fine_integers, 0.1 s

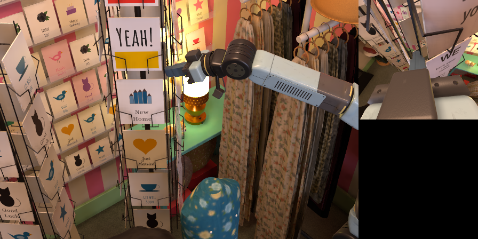R 683 384 1569, 79 45 -42, 50 -87 0, 0. Camera -247 1031 2389, 61 -44 -66, -60 -80 -2
68322,38374,156901,-23560,-6285,-15064,0

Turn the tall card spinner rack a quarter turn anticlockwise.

69373,35533,156879,-22875,-7343,-14510,0
